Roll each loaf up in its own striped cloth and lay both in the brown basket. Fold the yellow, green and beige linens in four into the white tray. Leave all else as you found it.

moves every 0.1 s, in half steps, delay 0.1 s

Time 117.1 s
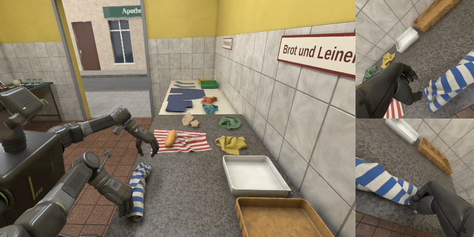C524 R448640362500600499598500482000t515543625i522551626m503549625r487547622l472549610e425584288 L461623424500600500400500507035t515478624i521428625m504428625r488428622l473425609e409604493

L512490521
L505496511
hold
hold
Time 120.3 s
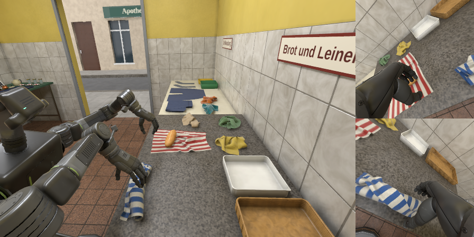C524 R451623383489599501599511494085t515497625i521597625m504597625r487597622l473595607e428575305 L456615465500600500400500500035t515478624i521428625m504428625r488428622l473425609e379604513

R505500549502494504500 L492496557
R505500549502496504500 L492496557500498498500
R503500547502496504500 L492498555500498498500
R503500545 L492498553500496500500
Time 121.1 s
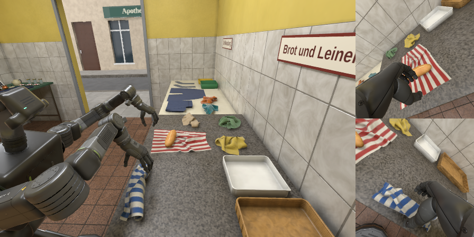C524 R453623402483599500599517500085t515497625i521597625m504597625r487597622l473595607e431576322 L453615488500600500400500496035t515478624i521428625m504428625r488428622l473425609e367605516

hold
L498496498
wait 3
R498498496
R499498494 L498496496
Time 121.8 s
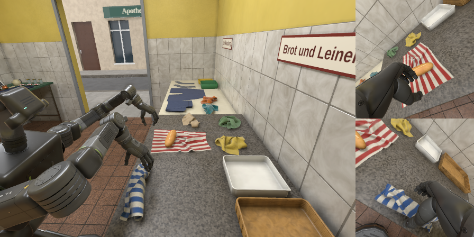C524 R453623403483598501598517500085t515497625i521597625m504597625r487597622l473595607e431576322 L453615489500600500400500496035t515478624i521428625m504428625r488428622l473425609e367605516

hold
hold
hold
R498506500
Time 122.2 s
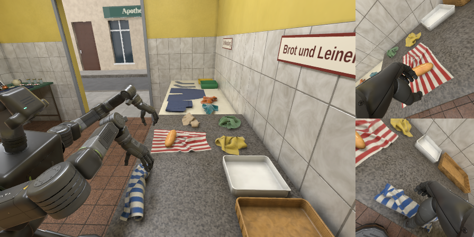C524 R453623402483598501598517500085t515497625i521597625m504597625r487597622l473595607e431576322 L453615489500600500400500496035t515478624i521428625m504428625r488428622l473425609e367605516

R498516500
R498526500
R498534498498500500500
R496538498
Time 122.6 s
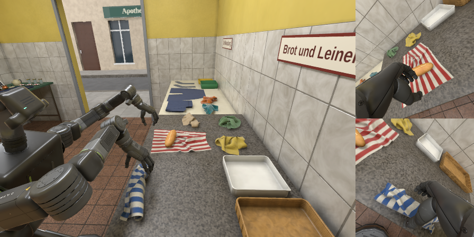C524 R453629402483598500598517500085t515497625i521597625m504597625r487597622l473595607e432579322 L453615489500600500400500496035t515478624i521428625m504428625r488428622l473425609e367605516

R494536499
R488534499
R482528498
R476508495
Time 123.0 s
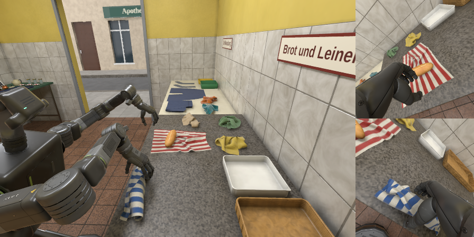C524 R451637403483598500598517500085t515497625i521597625m504597625r487597622l473595607e433582323 L453615489500600500400500496035t515478624i521428625m504428625r488428622l473425609e367605516

R472488495
R468476497
R466474498500498500500
R464480498
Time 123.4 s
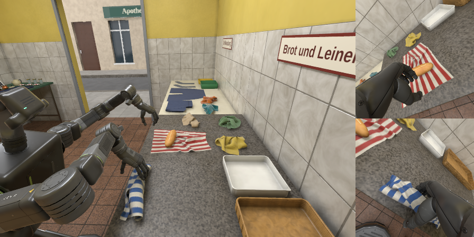C524 R445633402483599500599517500085t515497625i521597625m504597625r487597622l473595607e433579322 L453615489500600500400500496035t515478624i521428625m504428625r488428622l473425609e367605516

R462488498
R462494498
R460498498
R464502496
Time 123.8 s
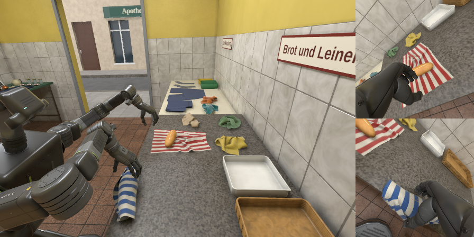C524 R437632402483599500599517501085t515497625i521597625m504597625r487597622l473595607e432578323 L453615489500600500400500496035t515478624i521428625m504428625r488428622l473425609e367605516

R468506497
R476508497
R484508498
R490504497
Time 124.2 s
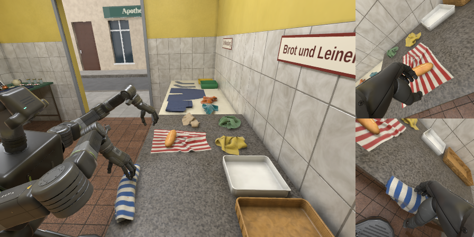C524 R432634402483599500599517501085t515497625i521597625m504597625r487597622l473595607e432578324 L453615489500600500400500496035t515478624i521428625m504428625r488428622l473425609e367605516

hold
hold
hold
hold
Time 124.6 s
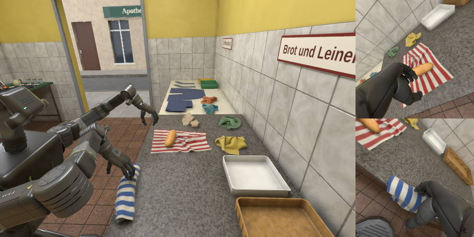C524 R432634402483599499599517501085t515497625i521597625m504597625r487597622l473595607e432578324 L453615489500600500400500496035t515478624i521428625m504428625r488428622l473425609e367605516

hold
hold
hold
hold
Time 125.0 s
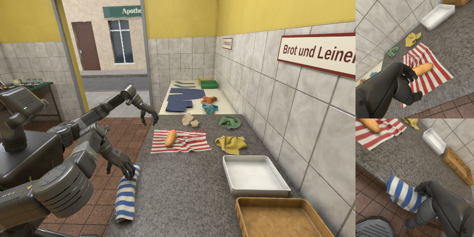C524 R432634402483599499599517501085t515497625i521597625m504597625r487597622l473595607e432578324 L453615489500600500400500496035t515478624i521428625m504428625r488428622l473425609e367605516

hold
hold
hold
hold
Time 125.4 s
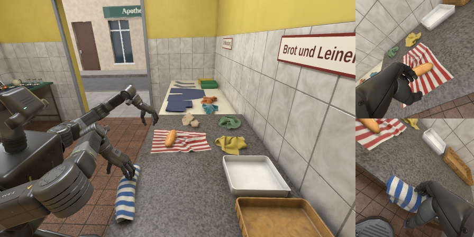C524 R432634402483599499599517501085t515497625i521597625m504597625r487597622l473595607e432578324 L453615489500600500400500496035t515478624i521428625m504428625r488428622l473425609e367605516

Rm500499500
hold
R500498498
R504500498500500498500
R508502497501500494500
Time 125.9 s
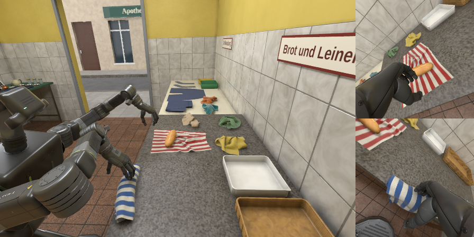C524 R432634402483599499599517501085t515497625i521597625m504597625r487597622l473595607e432578324 L453615489500600500400500496035t515478624i521428625m504428625r488428622l473425609e367605516

R515506494501500490500
R519508492501498488500
R519510488501498488500m500501500
R518512486499498488500
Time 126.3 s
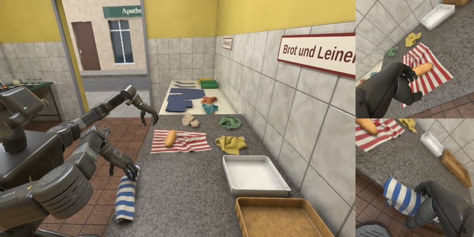C524 R436636401490599500599510502085t515497625i521597625m504596625r487597622l473595607e432578322 L453615489500600500400500496035t515478624i521428625m504428625r488428622l473425609e367605516

R518514482500498486500
R516516480502498486500
R517518476501498488500
R517518476501498490500
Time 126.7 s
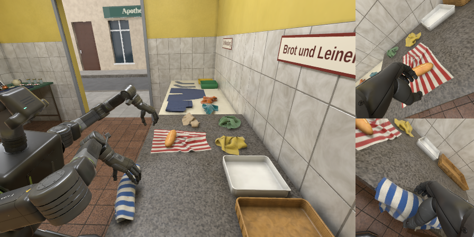C524 R441640397499600500600501503085t515497625i521597625m504597625r487597622l473596607e432580319 L453615489500600500400500496035t515478624i521428625m504428625r488428622l473425609e367605516

R517514478501498492500
R516512480
R512508483500498496500
R507506487
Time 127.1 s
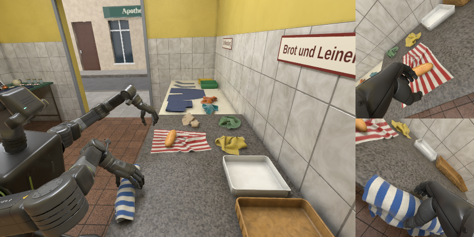C524 R445643393504600500600496504085t515496625i521597625m504597625r487597622l473596607e433581314 L453615489500600500400500496035t515478624i521428625m504428625r488428622l473425609e367605516

hold
hold
R500498498t500501500
hold
hold
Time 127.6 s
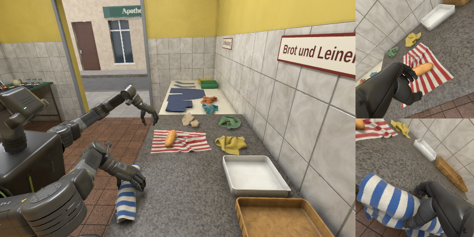C524 R446644392505600501600495505085t515496624i521597625m504597625r487597622l473596607e433582313 L453615489500600500400500496035t515478624i521428625m504428625r488428622l473425609e367605516

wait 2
Rt500502500i500499500m500498500r500499500l500498501
Rt500505500i500495500m500495500r500496500l500495502
Rt500505500m500495500
Rt500505500i500495500m500495500r500496500l500496501
Rt500505500i500495500m500495500r500496500l500495501
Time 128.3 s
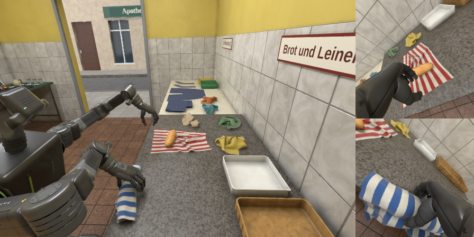C524 R446644392505600501600495505075t515501624i521592625m504592625r487593622l473590609e433582313 L453615489500600500400500496035t515478624i521428625m504428625r488428622l473425609e367605516

Rt500505500i500495500m500495500r500496500l500494500
Rt500505500i500495500m500495500r500496500l500494500
Rt500505500i500495500m500495500r500496500l500496500
Rt500505500i500495500m500495500r500495500l500495500
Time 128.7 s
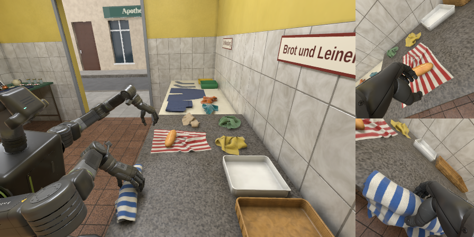C524 R446644392505600501600495505064t515506624i521585625m504585625r488588622l473583609e433582313 L453615489500600500400500496035t515478624i521428625m504428625r488428622l473425609e367605516

Rt500505500i500495500m500495500r500495500l500495500
Rt499505500i500495500m500495500r500495500l500495500
Rm500495500r500495500l500495500
Rt500501500i500495500m500495500r500495500l500495500
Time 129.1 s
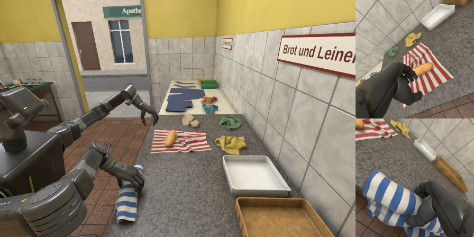C524 R446644392505600501600495505061t515506624i521583626m504583626r488583622l473577609e433582313 L453615489500600500400500496035t515478624i521428625m504428625r488428622l473425609e367605516

Rt500501500m500495500r500495500l500495500
Ri500495500m500495500r500495500l500495500
Rt499502500i500495500m500494500r500495500l500495500
Ri500495500m500494500r500494500l500495500
